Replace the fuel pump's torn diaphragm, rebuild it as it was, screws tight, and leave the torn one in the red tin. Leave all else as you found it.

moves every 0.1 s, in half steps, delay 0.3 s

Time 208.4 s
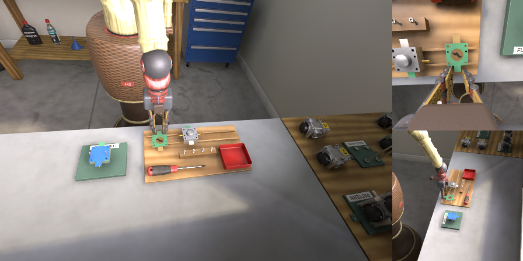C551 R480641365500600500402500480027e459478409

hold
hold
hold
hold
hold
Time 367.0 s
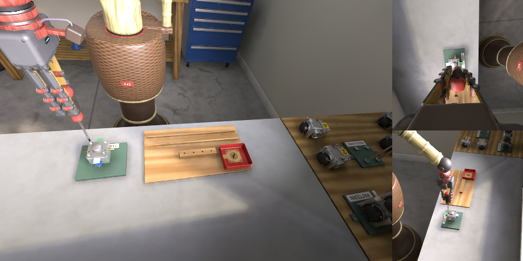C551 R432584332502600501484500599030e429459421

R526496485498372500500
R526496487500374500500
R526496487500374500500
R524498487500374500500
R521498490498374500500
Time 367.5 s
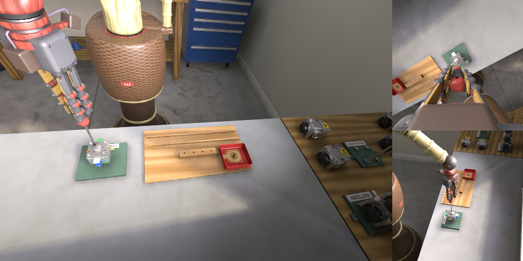C551 R437584328500600502404500529030e431461417

R517496493498374500500
R512496498498372500500
R506498501500372500500
R501502504500374500500
R497504505500374500500
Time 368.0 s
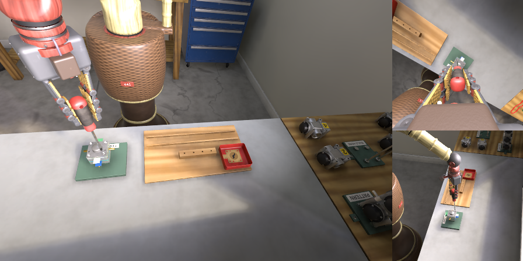C551 R444584325498600501440499420030e434462415

R497504505500374500500
R497504505498382500500
R497502505498422500500
hold
R498496502500494500500
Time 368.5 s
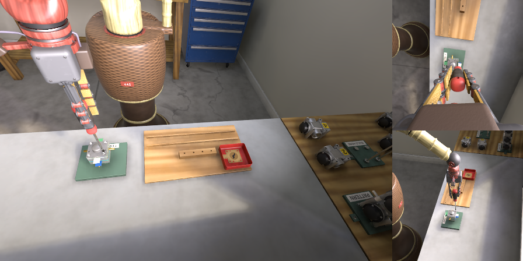C551 R445586325499600499546500411030e435462415

hold
hold
R496502503
R494508503500508500500
R494508503500550500500
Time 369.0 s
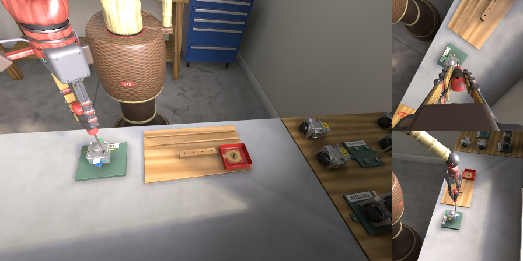C551 R445586325499600498574499432030e435462416

R496506501500596500500
R498506500502622500500
R498506500502626500500
R498506500500628500500
R496506501500628500500
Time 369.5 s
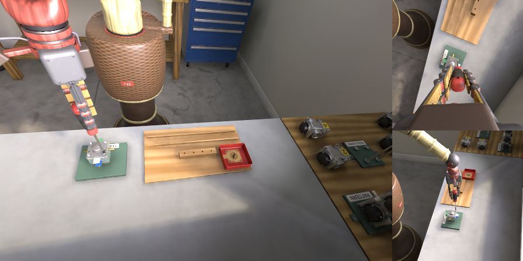C551 R445587325499600498548499412030e435462415

R496506501500628500500
R496506501500628500500
R494506501500628500500
R494508503500628500500
R492506503500630498500
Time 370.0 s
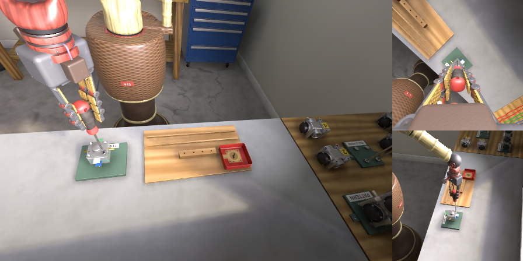C551 R445587324498600501443500418030e435463413

R493506505500630498500
R495506505500628498500
R495508505500628500500
R495508505500628500500
R495508507500628498500
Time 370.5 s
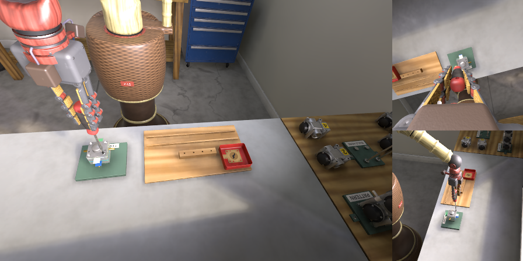C551 R444587324500600502401500516030e434464413

R495508507500628500500
R496508509500628500500
R498508509502630500500
R498508509502630500500
R498508509502628500500
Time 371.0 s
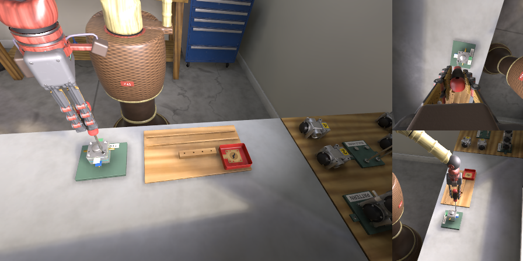C551 R444587324502600500471500596030e433463414

R499506508502620500500
R499500508502578500500
R499494506502524500500
R499494504502458500500
R496494501500406500500
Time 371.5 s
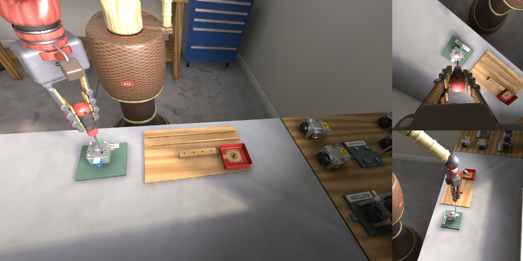C551 R444587325502600498565500576030e433462415

R496494501500380500500
R496494501500374500500
R498496500500374500500
R500498500500374500500
R500496498500374500500
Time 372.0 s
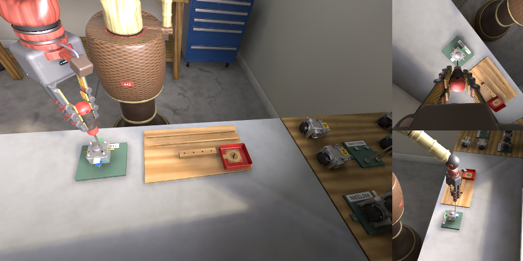C551 R444587325502600499539500592030e433462415

R500496498500372500500
R500496500500372500500
R500498502500374500500
R500496502498374500500
R500496502498374500500
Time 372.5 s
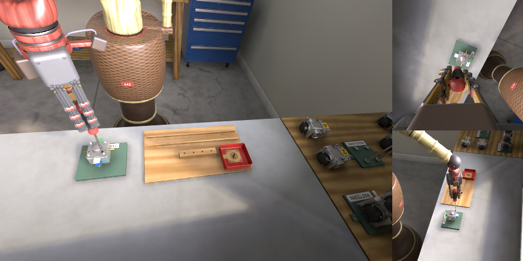C551 R444586324501600502434500575030e434463413

R501496504498374502500
R501496504500374502500
R501496504500372502500
R501496504500372500500
R499498504500374500500
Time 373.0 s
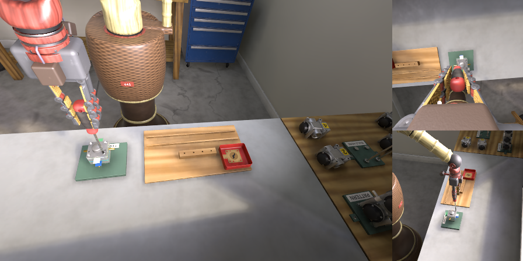C551 R445586324500600501401500485030e434463414

R499496504500374500500
R499496504500372500500
R499496504500372500500
R497498505500374502500
R495496505498382502500
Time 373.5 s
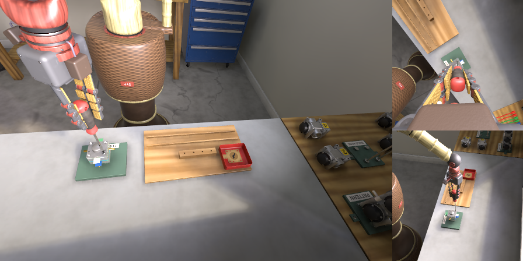C551 R445587325498600500481500402030e435463414

R497496505500422500500
hold
hold
R496496503500500500500
R496496503
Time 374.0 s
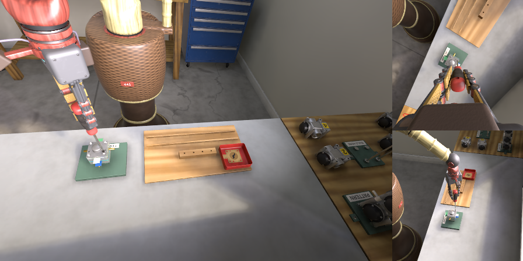C551 R445587325499600498572500431030e435462416

hold
R498498502
R498502500
R498508498500508500500
R498506498500548500500
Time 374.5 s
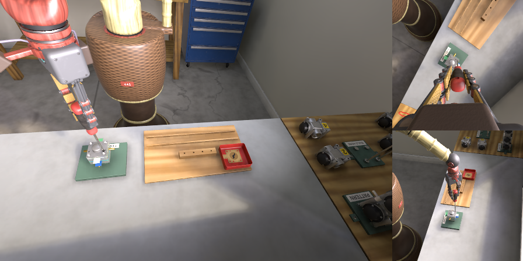C551 R445587325499600499574500432030e435462416

R498502502500594498500
R500502502500622498500
R500502502500628498500
R500502502500628498500
R500502500500628498500
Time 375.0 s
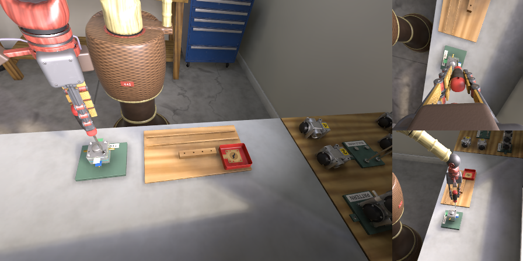C551 R445587325498600499549500413030e435463415

R498502500500628498500
R498502500500628498500
R496502501498628498500
R496502503498628498500
R496502503498628498500
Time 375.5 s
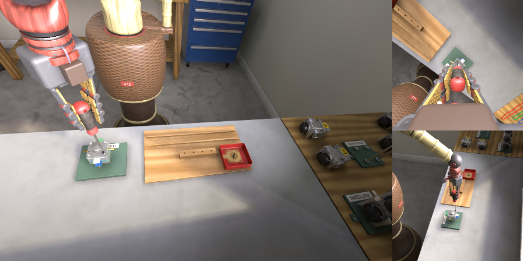C551 R445587324498600502434500425030e435464413

R496502503498628498500
R496502501498628498500
R496502501498628498500
R496502503498628498500
R496502503498630498500
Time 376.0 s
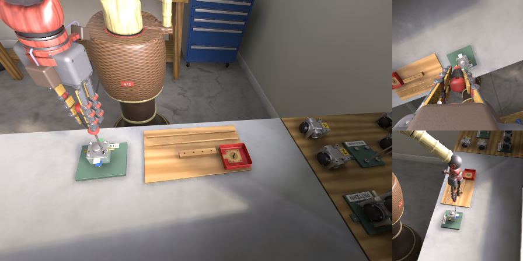C551 R445588324500600502404499526030e434464412

R497502505498630498500
R497500505498628498500
R497500505500626498500
R499500504500628498500
R499500504500628500500
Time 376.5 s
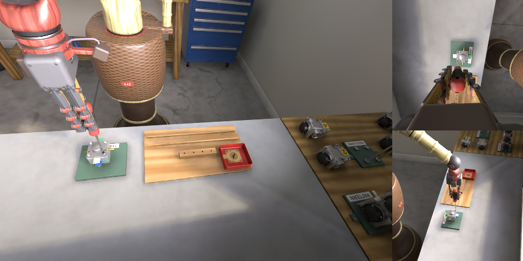C551 R444588324502600501472499596030e434464413

R501498504500618500500
R499494504500578500500
R498488502500524500500
R498486502500456500500
R498488500500404500500
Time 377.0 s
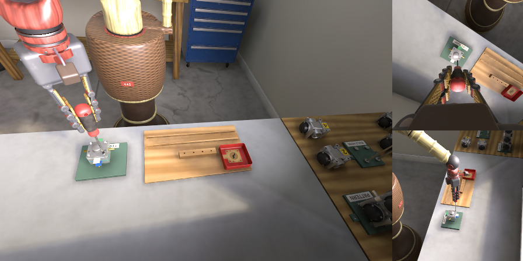C551 R444588325501600499578500563030e434463415

R498496500500378500500
R498498500500374500500
R498498500500374500500
R498496500500374500500
R498496502500374500500
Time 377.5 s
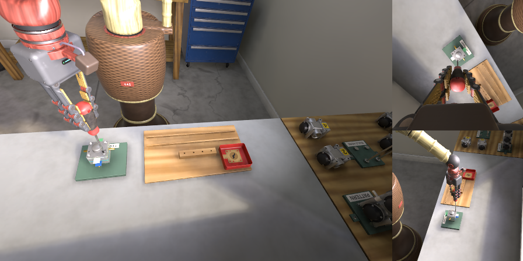C551 R444587325502600500528500596030e434462415

R498496502500374500500
R498496502500374500500
R500496502500374500500
R500496502500372502500
R498496502498372502500
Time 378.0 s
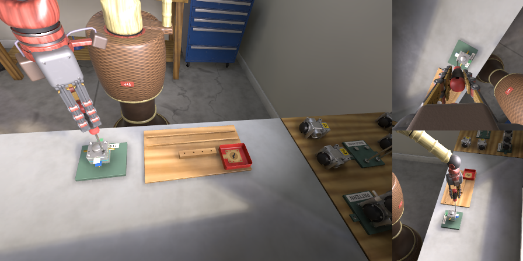C551 R444587324501600501434500576030e434463414

R498496502498374500500
R498496502500374500500
R499496504500374500500
R498498502500372500500
R499498504500372502500
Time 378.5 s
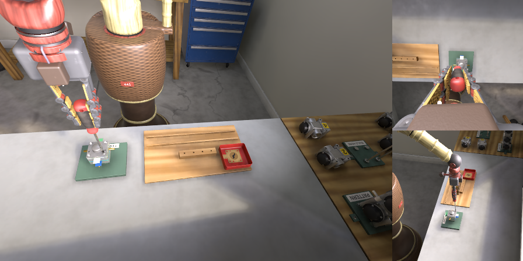C551 R445587324499600501403499474030e434463414

R499496504500374502500
R499496504500374500500
R498496502500374500500
R496496503500374500500
R496496503500382500500
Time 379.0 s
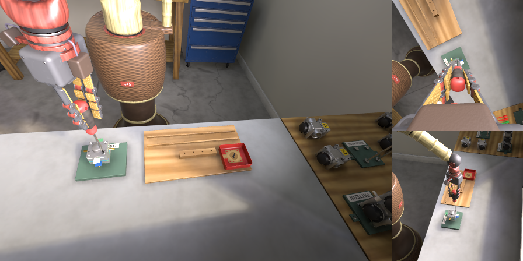C551 R445587325498600500492500400030e435463415

R496496503500422500500
hold
R498496502500494500500
R498496502
hold
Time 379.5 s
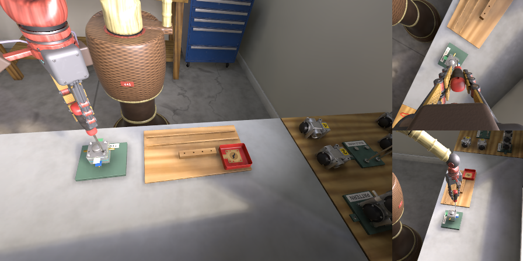C551 R445587325499600498573500432030e435462415

hold
R498502502
R498508502498508500500
R498508502500548500500
R500502502500594498500
R500500502500622498500
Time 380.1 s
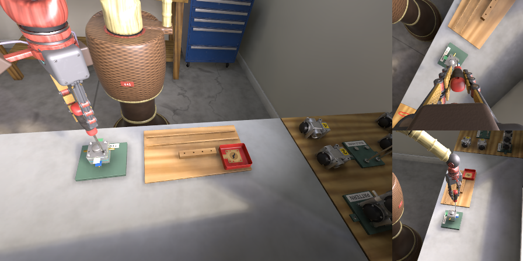C551 R445587325499600499573500432030e435462415

R500500500500628498500
R500500500500628498500
R500500500500626498500
R498500500500626498500
R498500500500628498500
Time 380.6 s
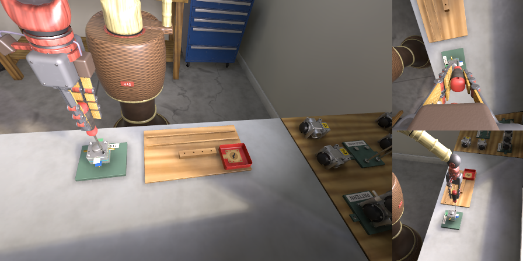C551 R445588325497600499506500400030e435463414

R496500501498628498500
R496500501498628498500
R494500501498628498500
R494500501498628498500
R494500501498628498500
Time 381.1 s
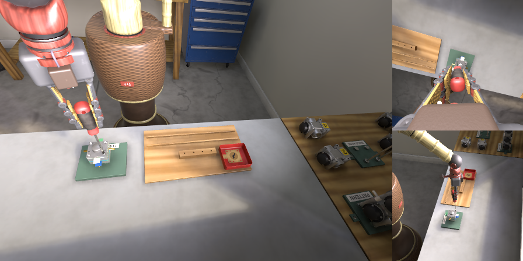C551 R445588324498600502408499461030e435464413

R496500503498628498500
R496500503498628498500
R496500503498628498500
R496500503500628498500
R497500505500628500500
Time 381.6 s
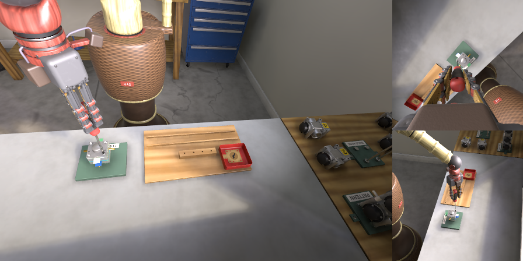C551 R444588324501600502425499566030e434464412

R497500505500628500500
R497500507498626500500
R499500504500626500500
R499498504500620500500
R498494502500578500500
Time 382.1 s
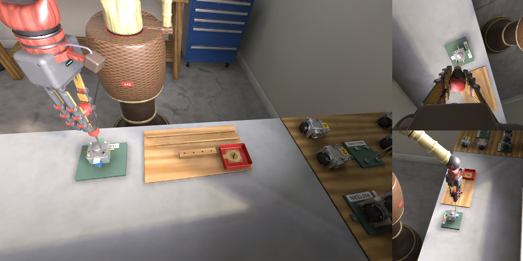C551 R444588325502600500527500596030e433463414

R498488502500524500500
R498486502500456500500
R498490500500404500500
R496496501500378500500
R498498500500374500500
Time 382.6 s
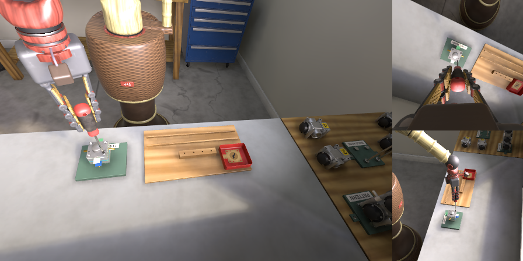C551 R444587325501600499579500562030e434462415

R498496500500374500500
R500496500500374500500
R500496500500374500500
R500496500500374500500
R498496502498374500500
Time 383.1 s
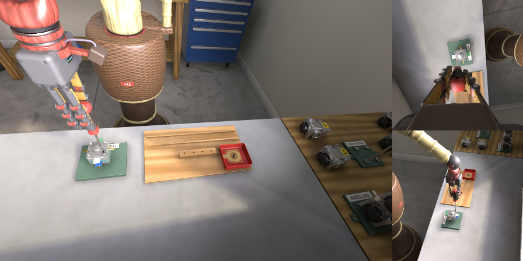C551 R444587325502600500495500600030e433463414

R498496502498374500500
R498496502500374502500
R500496502500372502500
R500498502500372500500
R501498504500374500500
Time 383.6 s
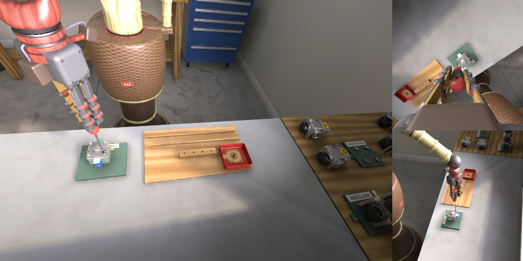C551 R444587324501600501404500529030e434463414

R499496504500374500500
R499496504500374500500
R499496504500372500500
R499496504498372500500
R496496503498374500500
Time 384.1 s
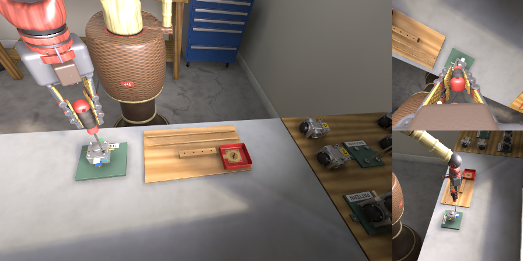C551 R445587324499600501424500435030e435463414

R496496503498374502500
R496496503500374502500
R499496504500382500500
R499496504500422500500
hold
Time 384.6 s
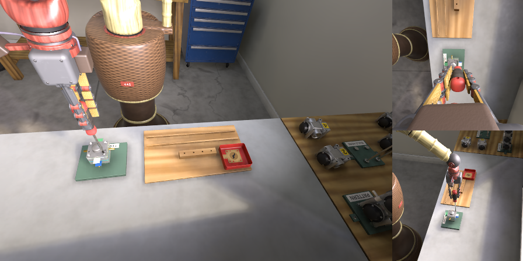C551 R445587325498600499536499407030e435463415

R496496503500494500500
hold
hold
R498502500
R498508502500508500500
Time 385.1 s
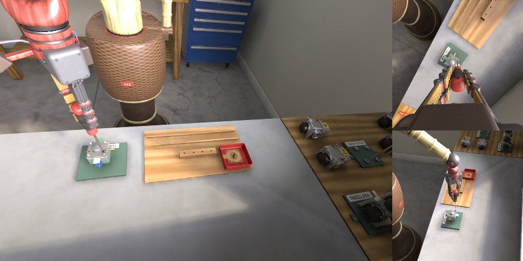C551 R445587325499600498574500432030e435462416

R498508502500550500500
R500502502500594498500
R500500500500620498500
R500500500500628498500
R500500500500630498500
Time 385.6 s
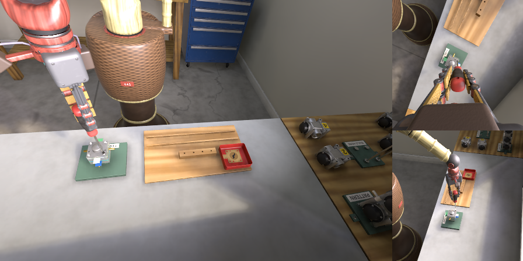C551 R445588325498600498565500424030e435463415

R498500500500628498500
R498500500500628498500
R498500500500628498500
R498500500500628498500
R496500501498628498500
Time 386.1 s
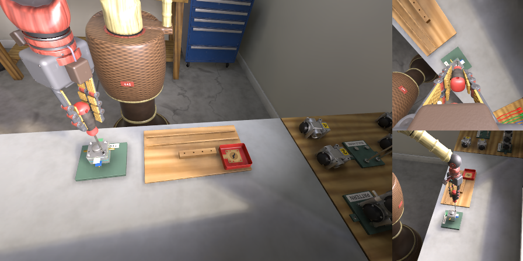C551 R445588324498600501452499412030e435464413

R496500501498628498500
R494500501498628498500
R494500503498628498500
R494500503498628498500
R496500503498628498500
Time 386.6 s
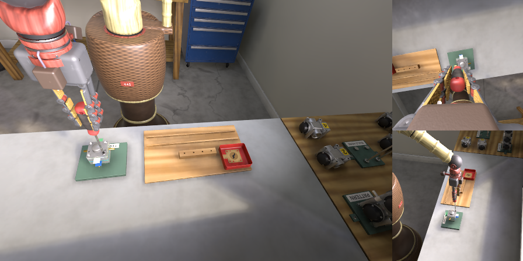C551 R445588324499600502400499504030e435464412

R496500503500628498500
R497500505498628498500
R497500505498630498500
R497500505498630500500
R499500504500628500500
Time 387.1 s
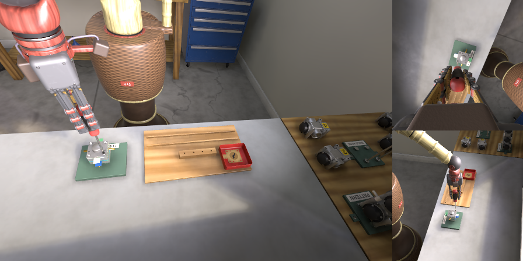C551 R444588324502600502460499592030e434464413

R499500504500628500500
R499500504498620500500
R499494504498578500500
R498488502500524500500
R498486500500456500500
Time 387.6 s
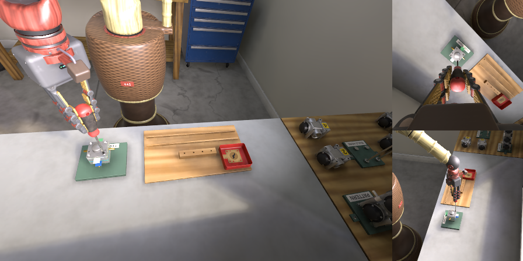C551 R444588325502600499565500576030e433463414

R498490500500406500500
R496496503500380500500
R496496501500374500500
R498496500500374500500
R500496500500374500500
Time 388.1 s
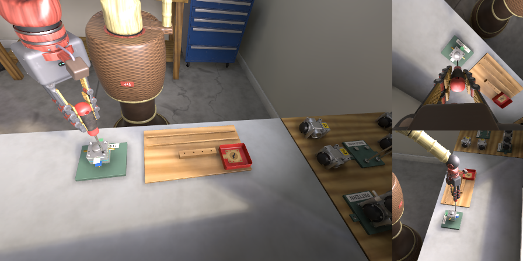C551 R444587325502600499549500587030e434462415

R500498500500374500500
R500496500500372500500
R500496502500372500500
R500496502500374500500
R498498502498374500500
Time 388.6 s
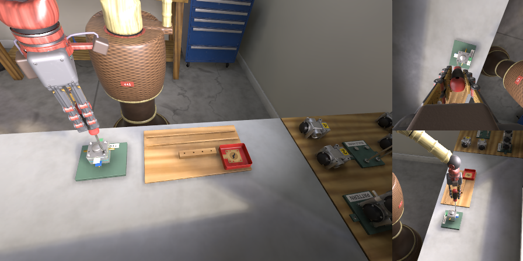C551 R444587324502600501453500588030e434463414

R498498502498374500500
R499496504500374502500
R501496504500374502500
R500496502500372500500
R498496502500372500500
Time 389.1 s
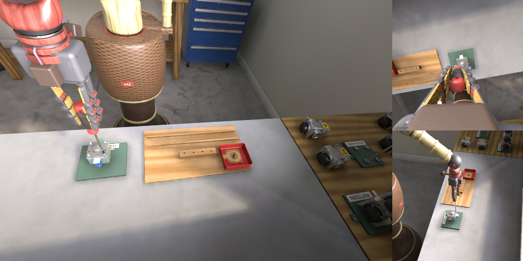C551 R445587324500600502401500485030e434464413

R497496505500374500500
R499496504498374500500
R499496504498374500500
R499496504500372502500
R497496505500372502500
